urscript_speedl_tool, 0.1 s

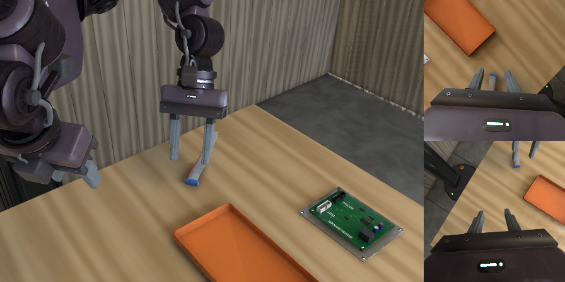R -192 411 488, 11 89 44, 96 1 -26, 46. L -40 494 643, -9 90 -43, -98 0 20, 46. Camera 570, 0 58 81, 100 0 0

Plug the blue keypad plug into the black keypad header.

speedl(in_tool([0.000, 0.000, 0.000, 0.00, 0.00, 0.00]), a=5) # right
rq_move(149) # right
speedl(in_tool([-0.027, -0.004, 0.061, -0.12, -0.03, 0.19]), a=5) # left
rq_move(147) # left
